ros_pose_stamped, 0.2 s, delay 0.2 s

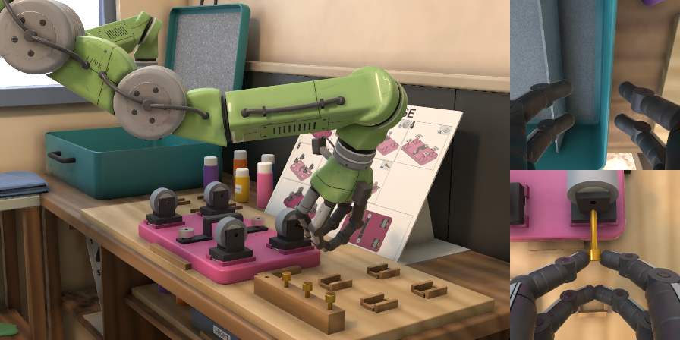R 550 -366 86, 1 43 -90, 100 -1 0, 7, tips 19 -12 146, 18 12 146, -18 4 143, -18 -6 143. L 607 424 156, 0 0 -100, -1 -100 0, 43, tips 18 30 146, 18 -29 146, -18 -29 146, -18 29 146. Base. Camera -134 -1233 404, 53 83 -19, 84 -54 0
right_pose: {position: {x: 0.5495, y: -0.3655, z: 0.0855}, orientation: {x: -0.694, y: -0.685, z: -0.158, w: 0.157}}
right_gripper: {position: 0.0073}
right_thumb: {thumb_x: 0.0185, thumb_y: -0.0117, thumb_z: 0.1457}
right_index: {index_x: 0.0184, index_y: 0.0117, index_z: 0.1462}
right_middle: {middle_x: -0.0184, middle_y: 0.0043, middle_z: 0.1431}
right_ring: {ring_x: -0.0184, ring_y: -0.0060, ring_z: 0.1430}
left_pose: {position: {x: 0.6075, y: 0.4241, z: 0.1559}, orientation: {x: -1.000, y: 0.005, z: 0.001, w: 0.001}}
left_gripper: {position: 0.0429}
left_thumb: {thumb_x: 0.0182, thumb_y: 0.0295, thumb_z: 0.1464}
left_index: {index_x: 0.0184, index_y: -0.0293, index_z: 0.1464}
left_middle: {middle_x: -0.0184, middle_y: -0.0288, middle_z: 0.1461}
left_ring: {ring_x: -0.0184, ring_y: 0.0286, ring_z: 0.1463}
base: {forward: 0.0000, left: 0.0000, turn_left: 0.000}

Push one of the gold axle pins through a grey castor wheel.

right_pose: {position: {x: 0.5499, y: -0.3640, z: 0.0842}, orientation: {x: -0.694, y: -0.685, z: -0.159, w: 0.156}}
right_gripper: {position: 0.0000}
right_thumb: {thumb_x: 0.0185, thumb_y: 0.0061, thumb_z: 0.1368}
right_index: {index_x: 0.0184, index_y: -0.0162, index_z: 0.1303}
right_middle: {middle_x: -0.0184, middle_y: -0.0146, middle_z: 0.1322}
right_ring: {ring_x: -0.0184, ring_y: 0.0128, ring_z: 0.1331}
left_pose: {position: {x: 0.6073, y: 0.4239, z: 0.1561}, orientation: {x: -1.000, y: 0.005, z: 0.000, w: 0.000}}
left_gripper: {position: 0.0431}
left_index: {index_x: 0.0184, index_y: -0.0294, index_z: 0.1463}
left_middle: {middle_x: -0.0184, middle_y: -0.0284, middle_z: 0.1461}
left_ring: {ring_x: -0.0184, ring_y: 0.0287, ring_z: 0.1462}
